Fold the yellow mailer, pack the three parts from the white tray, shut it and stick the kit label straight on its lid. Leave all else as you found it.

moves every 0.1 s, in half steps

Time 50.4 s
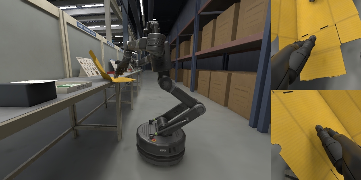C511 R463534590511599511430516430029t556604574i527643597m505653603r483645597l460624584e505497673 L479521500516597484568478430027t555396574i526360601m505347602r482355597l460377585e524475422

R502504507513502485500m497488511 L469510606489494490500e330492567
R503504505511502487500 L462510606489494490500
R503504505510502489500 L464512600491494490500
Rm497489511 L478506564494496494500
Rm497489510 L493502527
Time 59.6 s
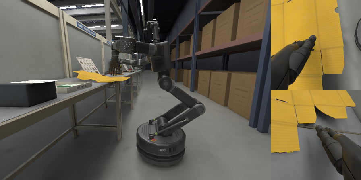C511 R422532650497600495431495428029t556604574i527643597m504654602r483645597l459624584e514494681 L456517519512591460534459416028t555396574i526360601m504347602r483355597l460377585e485473444

R461518529483490520500 L487486563501490490500
R480508515492496512500 L494492530
hold
L504498495
hold
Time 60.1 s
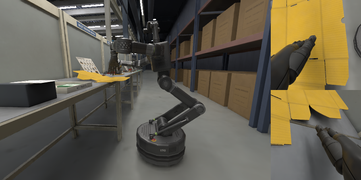C511 R418533653490599489434486426029t556604574i527643597m504654602r483645597l459624584e513497679 L455516526516591461536458417028t555396574i526360601m504347602r483355597l460377585e479473451

hold
hold
L501500498
R501498498 L499500497
hold
L501498498
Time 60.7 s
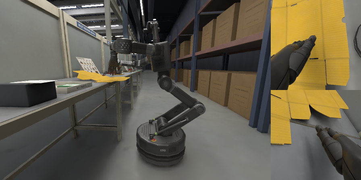C511 R417534653490599490434486426029t556604574i527643597m504654602r483645597l459624584e513497679 L454516526517591461536458417028t555396574i526360601m504347602r483355597l460377585e479473451

hold
hold
R493498489 L547504503502506501500
R485500482497500501500 L594510508504514501500
R482500479497500503500 L617512510506518502500i501497496
R479502480496500505500 L611514510508518503500e515506482
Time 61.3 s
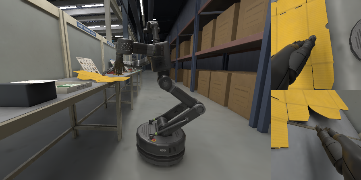C511 R415534650490599488434484427029t556604574i527643597m504654602r483645597l459624584e510498677 L469518527513592462529460413028t555396574i526360601m504347602r483355597l460377585e481474448

R473514478493496508500 L582526508506512502500e508510488
R468526475489492509500e473516474 L551540505503508499500e504518495
R475524481490492509500e479512476 L523544501i500497496e503522499
R483514488494496506500 L509544499
R492508491496498505500 L501536498
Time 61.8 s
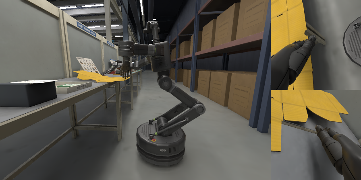C511 R408539645484597481439475425029t556604574i527643597m504654602r483645597l459624584e505501672 L481528529510593464523462410028t555396574i526360601m504347602r483355597l460377585e483478446

R494508492497498503500 L498532499
R489512490497496503500 L496530501
R483518482495496503500 L496528501
R475514456494498506500 L498518499
R469508428491498508500 L501506498499500502500m500500501
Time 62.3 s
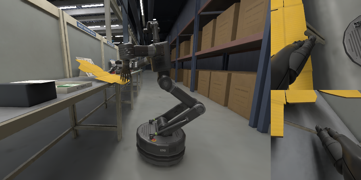C511 R404543640481595476441470425029t556604574i527643597m504654602r483645597l459624584e501504667 L480535529510593464524462410028t555396574i526360601m504347602r483355597l460377585e483482446

R467502415491498508500
R465500415491498508500
R470494420486496510500
R476490427480494515500
R481484430477492520500
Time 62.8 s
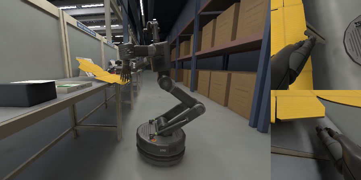C511 R395543619475590464447456427029t556604574i527643597m504654602r483645597l459624584e495508656 L480535529509593464524463410028t555396574i526360601m505346602r483355597l460377585e483482446

R484484435477492518500e486520466 L502496501
R491488459484494511500e489510477 L504486499
Re495502490 L506476500m499500500
L506462500m499500499
L506454500m499500499
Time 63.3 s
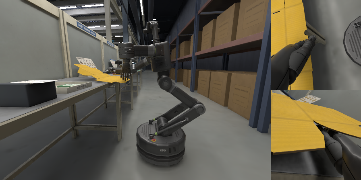C511 R393540610469583453454444431029t556604574i527643597m504654602r483645597l459624584e493511652 L481531528509593464524463410028t555396574i526359601m505347602r483355597l460377585e483480446

L504442499m499498497
L496436501m500499498
L464450507498494499500m500497497e487470515
L430468513496486499500e479480525
L408482518495482496500e472492533
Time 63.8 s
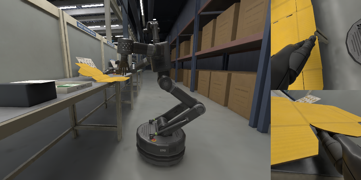C511 R393540610469583453454444431029t556604574i527643597m504654602r483645597l459624584e493511652 L474519530511592463528462412027t555396574i526359601m504348604r483355597l460377585e480474449

L403486518494484498500e470494539
R503498499 L403490518496484499500m501498497e471492541
L410494516496486501500
L437518511497490501500
L466540506i500501500m500499498
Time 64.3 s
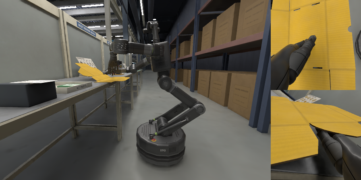C511 R393541610469583453454444431029t556604574i527643597m504654602r483645597l459624584e493511652 L451518534518591462538458418027t555396574i526359601m505348604r483355597l460377585e474473458

L489534501i500497496m500498497
hold
Lm500497496
hold
hold
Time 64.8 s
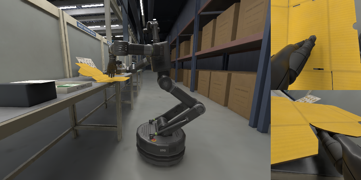C511 R393540610469583453454444431029t556604574i527643597m504654602r483645597l459624584e493511652 L449522534518591462538458418027t555396574i526359601m505349605r483355597l460377585e473475458

Li500501500
Li501497496
hold
hold
L503512499
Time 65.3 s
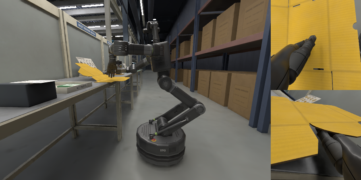C511 R393541610469583453454444431029t556604574i527643597m504654602r483645597l459624584e493511652 L449522534518591462538458418027t555396574i527359601m505349605r483355597l460377585e473475458

L503526499i500501500
L503536499i500497496
R503492499 L502532501
R508468503505496497500 L504524499
R515442507511490493500 L503520499m499498497
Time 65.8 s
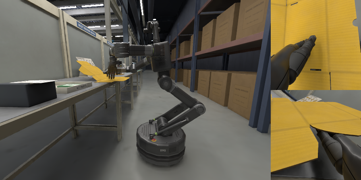C511 R394537610471584454455446429029t556604574i527643597m504654602r483645597l459624584e493510652 L450528534515592465540462416028t555396574i526359600m504347602r483355597l460377585e474478457

R522414510515484492500 L503518499495500496500m500499498
R534406507518482491500 L503522497499500497500i500501500m500499498
R544400506520482490500 L506532494510500501500i500497496m499499497
R551406505521482488500 L508542490519500506500m499499497
R559412505523482489500e502438530 L508546488524500510500m500504502
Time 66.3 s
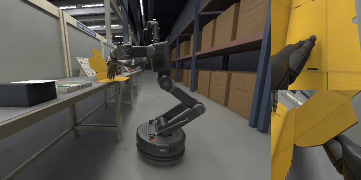C511 R404514612485593466463463415029t556604574i527643597m504654602r483645597l459624584e492497660 L449533534508598480542478412029t555396574i526359601m504344600r483355597l460377585e480483450

R567422501523482489500t500500501e507442530 L508548490526500511500m500501499
R576428500522482491500 L506548494527502509500
R581440498522482491500 L503546497528500510500i501498497m500504502
R586454495523486493500t497501500 L504546499528500511500i501499498m500504503r500499500
R590472494522490492500t496501500 L502546501527500513500i501499498m500503504
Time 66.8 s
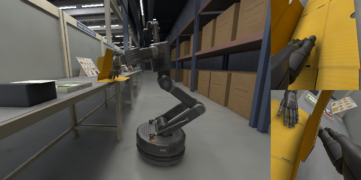C511 R425499613495599485474485405029t553605575i527643597m504654602r483645597l459624584e496485668 L449542534495599510542512410030t555396574i526356596m504345597r482354596l460377585e494490438

R593490493522492492500t497501500 L501546504528500511500i501500498m500503505r500501502
R591502493522492492500t503499500e532490532 L500546506528500511500i501503502
R588516489522492492500t506498499e530492529 L500542506522500510500i502501499m500504505
R576524487520494490500t507498499e521494520 L500534506515500507500i502503502m500504505r500503503e507512498
R546532484521494482500t506498499 L501524503504500501500i502501499m500504506
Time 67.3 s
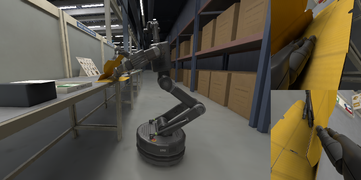C511 R447502611503600505479505402029t555604574i527643597m504654602r483645597l459624584e503483676 L448549537483592535539539417031t555396574i526355595m504345598r482353595l460377585e502496434

R513532479523496474500 Li502503501
R490532473523496470500 Li502500497m500505506r500503504
R480530470523494470500 L503514499i502501498m500504505r500504504
R478526471523496470500t499500501 Li502499496r500505505
R476522471525498470500t498501501 Li501500499
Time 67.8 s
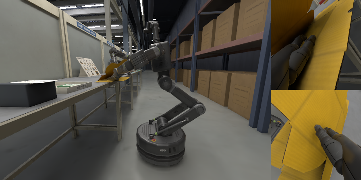C511 R444510605528593525487529405031t558603574i527644597m504654602r483645597l459624584e491481663 L448549537483592535539539417032t555396573i528354591m504344598r482353594l460376584e502495434

R472520470527498471500t497501500 Li500501502m500505506r500504505l500501501
R470518469527498471500t498501500e445472408 Lt501501501i499502505m501506507r500506507
R475522468527502471500t501500500i499500500m500499501e455468409 Lr500506508
R482528471525504475500t501500500e465476416 Lt501501502i499502504m501506508r500506507l500502502
R492528480518502483500t500499500m496499501e477490442 Li499502503m501507508r500506507
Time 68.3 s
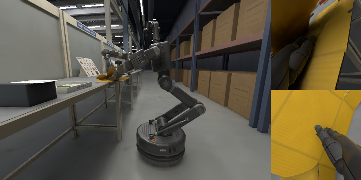C511 R439513598548579539495547412030t557603574i527644597m511653602r483645597l459624584e479475641 L448549537482592535539539417031t555396574i528355594m504344599r482353596l460377585e502495434

Rt498501500m493500501 Li499502503m501508509
Rm491499501 Lt501501501i499502503r501506507
R505520497t493503500m489500501 Li499502503m502508509r501507507
Rt497501500m488500500 Li499503504
R494510504509496503500t499500500m487499501 Lt502501500i498503505m502509509
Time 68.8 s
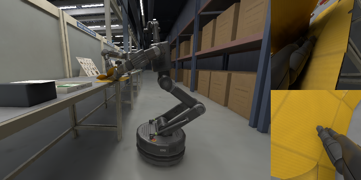C511 R438513598550578538494546411028t553605574i526644597m511653602r483645597l459624584e478474640 L448549537482592536539540417031t555396575i527355595m504345600r482355597l460378586e502495434

R479496518501494515500m486500499 Lm502509510
R469488530494496523500t502499500m486499500 Lr501506507
R469486536488502530500 Lt501500500i499504505m502509510
R473494537484506530500m503500501 Li498504505r501507507
R475498538481506532500t501500500i501499501m506501500 Li498505505m502508509r501507507l500499500
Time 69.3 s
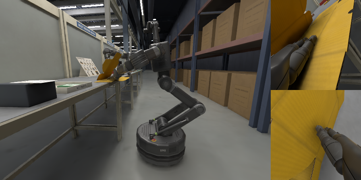C511 R430512604530591527484533407030t555604574i526644596m499653602r483645597l459624584e482474648 L448549537482591536538540417031t557397575i527356596m504346601r482355597l460378586e502495434

R470504539479504531500m506501500 Li498506507m502508509l500499499
R461514540478504528500m504500500 Li498506506
R452522541476502528500 Lt499499500i498504503m502508508
R449524544474502527500t501499500
R453528552475504525500 L503516497t500500499i499503502m502508508
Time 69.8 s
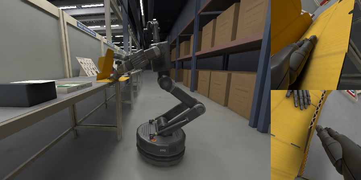C511 R418517614507600506476508403029t555604574i527643597m504653602r483645597l459624584e488481659 L448549537482591537538541417029t556396575i527357598m504347602r482356598l460377585e502495434

R461532565477506520500t501499500e523526527 L504514495486500491500i499502502m502508508
R469534580480506515500t500500501 L506510496480500489500t500500499i499502501m502509508
R475534595482508511500 L506506494479500489500t499500500i498502501r501505506
R485534601483508507500 L506504494477498486500t499500500i498502501
R501530604486508504500 L506502494475498485500i499502500r501504505
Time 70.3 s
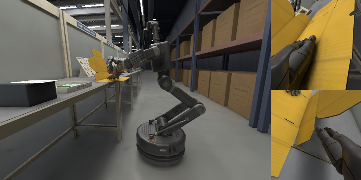C511 R410526635496599489469488406030t556604575i527643597m505653602r483645597l459624584e492487663 L449546536486595529541532414029t555396574i527357598m504347602r482356599l460377585e501494434

R519522601491508503500t501500499 L506500494475500487500i499501499m502510509
R538518601493506502500 L506498494475500487500i499501498r501505505
R555512588497504501500t500500499e554506554 L506496494473500487500t500499500i499501499m502510510r501506506
R572508568504500499500t499500500 L506492494472500484500
R587504544511498497500 L506490494470500484500i500501502r501504504
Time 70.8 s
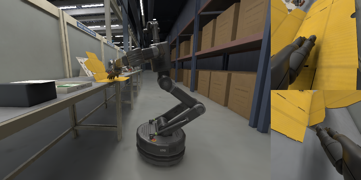C511 R423530658495599487466486407030t555604574i527643597m505653602r483645597l459624584e503489674 L449542535492599513542515411028t556396574i526358596m505347602r483357600l460377585e497492436

R599500520517494493500 L506490494470500484500i501500502
R604492497522490491500 L506496494473500485500t501501500r501503503
R602484473527486490500 L506504496r501502502
R577484467524488491500 Lt500500501i500499499m501510511
R539490477 Li500498499r500501501
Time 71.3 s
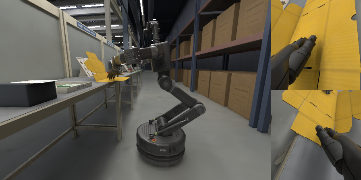C511 R446528656501600507474507404030t555604574i527643597m505653602r483645597l459624584e523487687 L450540534497600504543504410029t556396574i527358598m505346601r483357600l460377585e492489439

Lm501510511
Lm501510510r500501500
Li500500499r500501500
R499500497 L505508497i500499498r500500499
R498506482497498497500 L506488500486502491500m501510511r500501501
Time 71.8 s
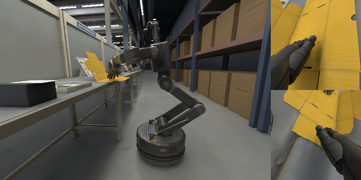C511 R446528655502600506475507404030t555604574i527643597m505653602r483645597l459624584e523487687 L450539534498600503543504410029t555396575i527357598m504346601r483357599l460377585e492489439

R496514467494498494500e484504492 L510464508479502489500i500499498r499499500
R493518458491498490500e479506489 L518452516475500487500r499499499
R492520453489498490500 L528450524472500489500m502506506r499498498
R491522451489498490500 L538458532470500490500m501501500
R489522450489498490500 L540464537470500490500m499493493r500499499
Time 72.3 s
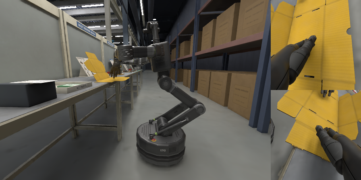C511 R445533645510600499477501403030t555604574i527643597m505653602r483645597l459624584e517490684 L455530538506598484543483411024t555396575i526359600m506356612r482356598l460377585e481483449

R485518457490500492500 L539476534472500490500m499491491
R484516465492500493500 L531488527475500492500m499494493
R482508479 L522506516480500491500m499497496
R480502491 L512518508484500492500e479492537
R473496497 L506516502489500494500
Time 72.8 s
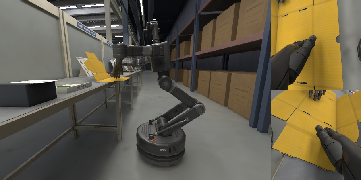C511 R439536638515599493477496403030t555604574i527643597m505653602r483645597l459624584e510493679 L462528544513592463541461417029t555396575i526359600m504346601r482355597l460377585e471479463

R471498499 Lm501500500
R465498497502502501500 Lm501501501
R464498494502508501500
R461498491502512501500 Lm501502503
R458500488502514501500 Lm502503504
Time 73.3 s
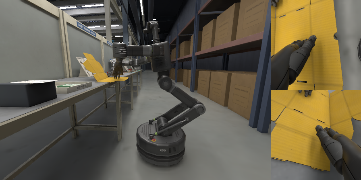C511 R431536637515599493473497404030t555604574i527643597m505653602r485645597l459624584e503493673 L462528544514592464541461417030t555396575i526359600m502343598r482355597l460377585e471478463

R456498479502514501500r497499501
R457498471504514501500r496499501 Lm504506508
R464500463504512501500e473492474 Lm505507509
R472500457503508499500r495499501 Lm505508510
R478500459500500500500r495499501 Lm506509510
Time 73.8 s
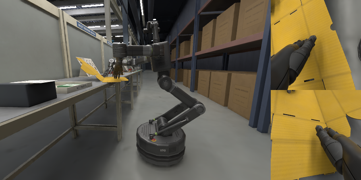C511 R420536628514599493464498407030t555604574i527643597m505653602r483645597l459624584e496492667 L462528544514592464542461418030t555396575i526359600m503343598r482355597l460377585e471478463

R483500463500494500500
R489500475500494500500r496499501 Lm505508508
Lm504508508
R501500498r498499501
hold
Rr499499501 Lm503508508
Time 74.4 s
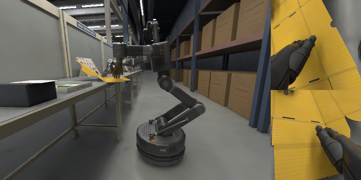C511 R418536624513599492467497406030t555604574i527643597m505653602r481645597l459624584e493492662 L462528544513592464541462417029t555396575i526359600m505346601r482355597l460377585e471478463

R505490504507502498500
R512470515514506496500 Lm503508509
R515454524520510496500r500499501 L506506496m502507508
R516448527522510497500r502501500 L506504496
R511454523524512498500r502501499 Lm502508509
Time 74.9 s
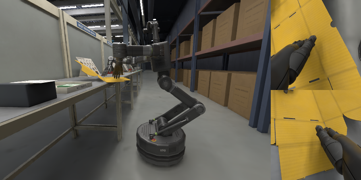C511 R421529629515599504462509408030t555604574i527643597m505653602r481644598l459624584e494487666 L462528544513592464541462417029t555396575i526359600m505346601r482355597l460377585e471478463

R502460518527514496500 Lm502508509
R494464513531514496500
R492466510532514494500
R490470509531514496500e476462477 Lm502507508
R489476509528514497500e477466475 Lm502507507
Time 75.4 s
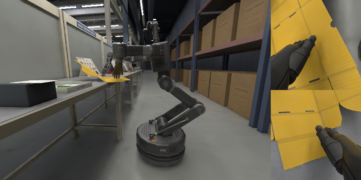C511 R420521633521595524453531418030t555604574i527643597m505653602r482645597l459624584e491478664 L462528544514592464541462417029t555396575i526359600m505346602r482355597l460377585e471478463

R485496501522510497500e478480471 Lm501508508
R480526491e475504468 L504504495m501509509
R482544485e483516475 Lm501508508
R493542489
R508524494
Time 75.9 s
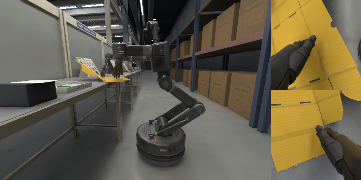C511 R416526633524591534449542425030t555604574i527643597m505653602r482645597l459624584e487478658 L461528544514592464541462417028t555396575i526359600m505347602r482355597l460377585e471478463

R525510500
R536506506502502501500 L506506496m501507507
R541502510503508499500 L506506496
R544500513501514498500m502497504
R550500515501518496500m503496505 L506506496m501506506
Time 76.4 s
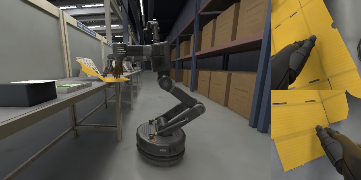C511 R423528634525591533444541428031t555604574i527643597m503657598r482645597l459624584e494479666 L462528544514592464541462417028t555396575i526359600m506348603r482355597l460377585e471478463

R556502515501520496500m503495506 L506506496
R559502513501520498500 L506506496m498505505
R559502513501522498500m502494507 L506506496
R559500511501522496500m502493508 L506506496m496504504
R558500509501520496500m502493508
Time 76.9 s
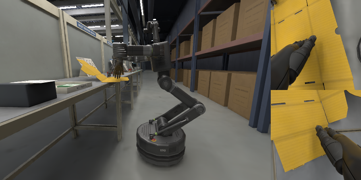C511 R437528637530591527431541440031t555604574i527643597m504656598r482645597l459624584e505480677 L463527544513592464540462417027t555396575i526359600m507349604r482355597l460377585e471478463

R555500506501518496500m502492509e540494530 L504508495m495504504
R549500504501518496500e534492524 Lm495502503
R542502501501516496500m502492509 L504506495m495502502
R528490503501510496500m503492509 L502500494
R510472508m503492509 L503490497m497503502
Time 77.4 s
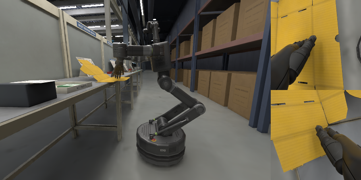C511 R448527638534591523423541450030t555604574i527643597m505653602r482645597l459624584e514479683 L464527544514592464540461417028t555396575i526359600m503348603r482355597l460377585e471478463

R492466516498496499500 L496484494m498502502
R477474524493490508500m500499501 L486482491m499501501
R471490530487486515500m498505495 L475484485499500497500m502498498
R470500534485482518500m498506493 L472484482501500498500m503497497
R470506534483482520500 L468486481501500498500
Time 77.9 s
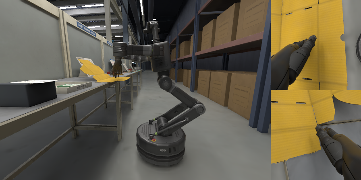C511 R442523645525595518426531441029t555604574i527643597m505651605r482645597l459624584e516479685 L459524541516591462540459418027t555396575i526359600m503348604r482355597l460377585e471476462

R466506537482482521500 L468488481501500498500
R466508537482480521500 L468490481
R466508537484480522500 L468488481503500499500
R473506529488486517500 L475490485
R487502513493494508500 L488494492
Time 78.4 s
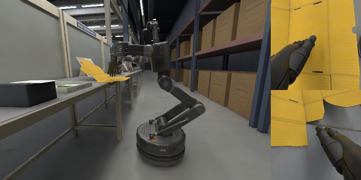C511 R433526654506600506433508426029t555604574i527643597m505653602r482645597l459624584e519483686 L451521537517592464539460417028t555396575i526359600m504347602r482355597l460377585e473476460

hold
hold
hold
hold
hold
R472516490490498509500 L501506496498500499500
